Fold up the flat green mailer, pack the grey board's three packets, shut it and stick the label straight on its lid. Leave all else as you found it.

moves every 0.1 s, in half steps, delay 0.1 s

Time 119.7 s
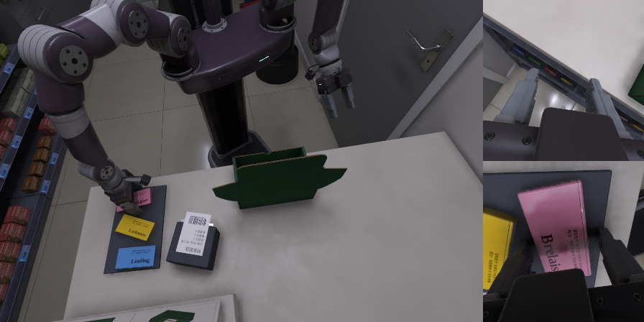C561 R394686322500600500476500597083e407565348 L567658381534577445415501448060e543545421

hold
hold
hold
hold
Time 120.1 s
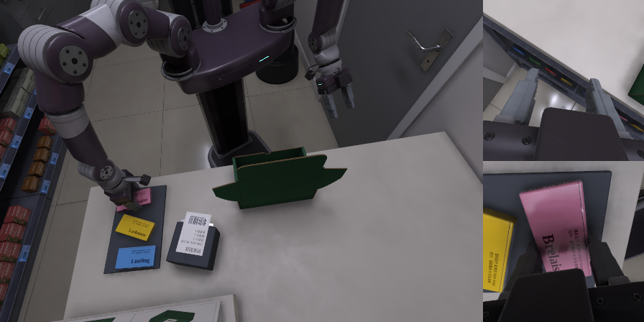C561 R394686322500600500476500597056e407565348 L567658381534577445415501448060e543545421

hold
R509440516492500502500
R523390529487500505500
R561398533493502504500
R601428527499502503500
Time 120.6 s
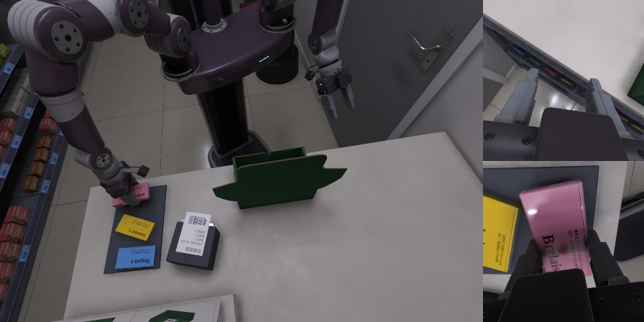C561 R395678323498600496476503597056e410553354 L567658381534577445415501448060e543545421

R624458514503504501500
R636478508504506500500
R641484507506504499500
R640484510505504497500
